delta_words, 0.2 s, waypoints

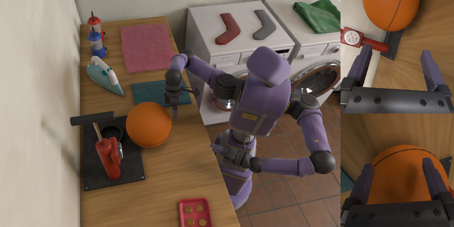R 37 891 685, 5 97 -22, 10 -22 -97, 68. L 205 932 520, -87 13 48, 28 92 26, 68. Camera 1904, 2 80 60, 100 -2 0

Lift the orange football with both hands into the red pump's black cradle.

R right 10 down 23 near 14 tipaway 8 tipleft 3 L right 5 up 1 near 2 cw 1
